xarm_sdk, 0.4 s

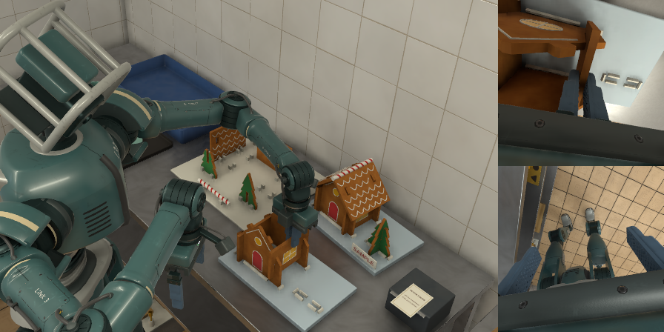R 336 -108 1170, 0 0 -100, 0 -100 0, 110. L 483 238 989, 0 0 -100, 85 -53 0, 8. Base. Camera 634 -852 2061, -19 77 -61, 97 26 2
right.set_servo_cartesian([335.7, -107.9, 1170.2, -179.9, 0.0, -0.1])
right.set_gripper_position(850)
left.set_servo_cartesian([483.4, 238.1, 989.3, 179.9, -0.2, 58.2])
left.set_gripper_position(60)
base.move(0.0, 0.0, 0.0)

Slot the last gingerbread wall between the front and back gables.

right.set_servo_cartesian([335.6, -107.9, 1170.2, -179.9, 0.0, -0.1])
left.set_servo_cartesian([483.3, 238.4, 979.0, 180.0, -0.2, 58.2])
base.move(0.1, 0.0, 0.0)
